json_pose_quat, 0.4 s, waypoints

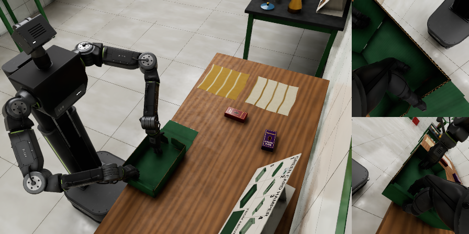R 479 -97 849, 0 -8 -100, 7 99 -8, 29, tips 14 22 104, 17 61 105, 3 64 105, -10 62 102, -23 60 92. L 490 159 844, 8 64 -77, -7 77 63, 81, tips 13 11 103, 17 -87 105, 3 -89 105, -10 -90 102, -23 -87 86. Base. Camera 1101 -529 2075, -38 54 -75, 85 52 -7
{"right": {"position": [0.479, -0.097, 0.849], "rotation": [0.000, 0.037, 0.999, -0.039], "gripper": 0.029, "thumb": [0.014, 0.022, 0.104], "index": [0.017, 0.061, 0.105], "middle": [0.003, 0.064, 0.105], "ring": [-0.010, 0.062, 0.102], "little": [-0.023, 0.060, 0.092]}, "left": {"position": [0.490, 0.159, 0.844], "rotation": [0.049, -0.020, 0.939, 0.339], "gripper": 0.081, "thumb": [0.013, 0.011, 0.103], "index": [0.017, -0.087, 0.105], "middle": [0.003, -0.089, 0.105], "ring": [-0.010, -0.090, 0.102], "little": [-0.023, -0.087, 0.086]}, "base": [0.000, 0.000, 0.000]}

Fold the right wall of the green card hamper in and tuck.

{"right": {"position": [0.479, -0.100, 0.843], "rotation": [-0.001, 0.035, 0.998, -0.043], "gripper": 0.025, "thumb": [0.014, 0.022, 0.103], "index": [0.017, 0.058, 0.104]}, "left": {"position": [0.490, 0.161, 0.836], "rotation": [0.046, -0.019, 0.935, 0.351], "index": [0.019, -0.104, 0.096], "middle": [0.003, -0.098, 0.104], "ring": [-0.011, -0.090, 0.102], "little": [-0.024, -0.088, 0.085]}}
